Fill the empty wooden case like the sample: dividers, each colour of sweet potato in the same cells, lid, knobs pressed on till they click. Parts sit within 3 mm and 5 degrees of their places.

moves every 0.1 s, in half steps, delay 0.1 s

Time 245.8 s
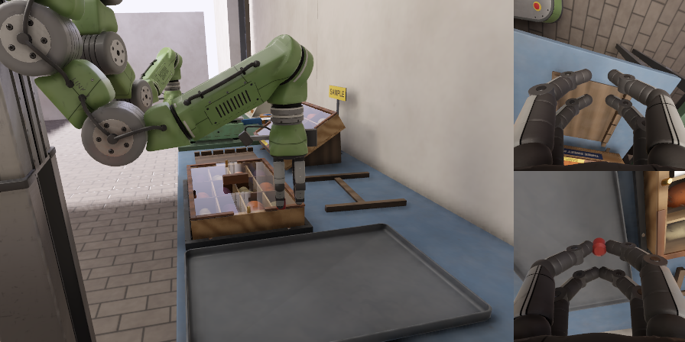C518 R516563416501600499503501600012t518486646i518514646m482505643r482494643e446525399 L426560588500600500456500590018t519517646i518483646m482483646r482516647e412522516

R437502590
R441502582
R454502564
R470502543
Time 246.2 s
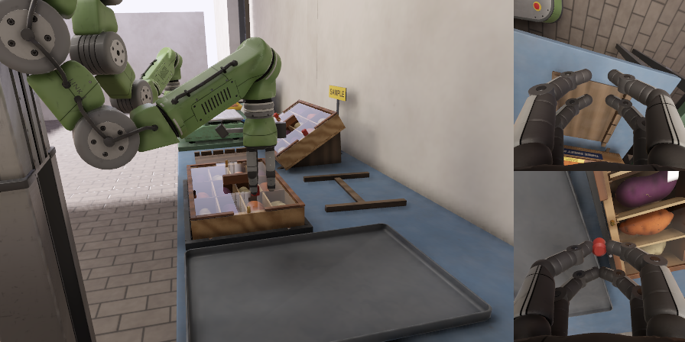C518 R504563434501600499503501600012t518486646i518514646m482505643r482494643e441526398 L426560588500600500456500590018t519517646i518483646m482483646r482516647e412522516

R485502521
R494504506
R498504500502500502500
hold
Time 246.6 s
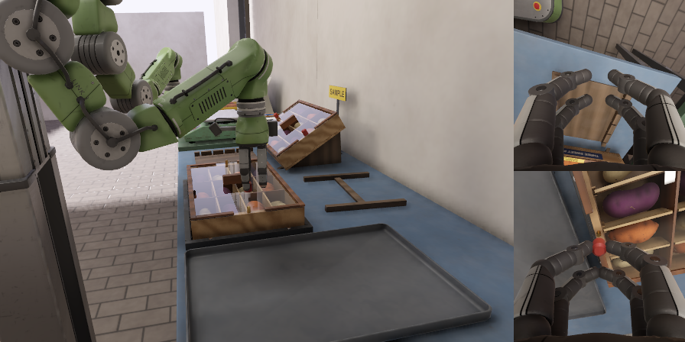C518 R501563438501600500503500600012t518486646i518514646m482505643r482494643e440526398 L426560588500600500456500590018t519517646i518483646m482483646r482516647e412522516

hold
hold
R500506498
R500510498
R500514498
